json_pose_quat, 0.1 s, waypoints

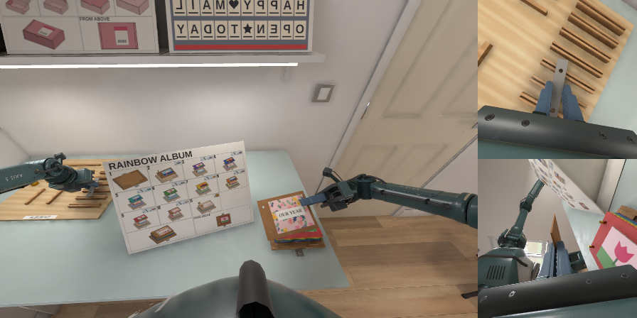R 419 -172 151, -28 96 -8, 38 3 -93, 2. L 523 657 48, 45 17 -88, 39 -92 2, 18. Base. Head 4 39. Camera 115 5 557, 78 5 -63, 7 -100 0
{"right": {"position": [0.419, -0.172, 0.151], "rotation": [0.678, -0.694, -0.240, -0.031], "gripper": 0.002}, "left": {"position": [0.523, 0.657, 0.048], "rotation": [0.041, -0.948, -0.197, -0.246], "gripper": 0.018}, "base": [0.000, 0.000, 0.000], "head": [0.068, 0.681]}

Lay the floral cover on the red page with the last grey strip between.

{"right": {"position": [0.419, -0.171, 0.151], "rotation": [0.678, -0.693, -0.243, -0.033], "gripper": 0.000}, "left": {"position": [0.524, 0.657, 0.047], "rotation": [0.040, -0.948, -0.196, -0.246], "gripper": 0.009}, "base": [0.005, -0.015, 0.015], "head": [0.068, 0.678]}
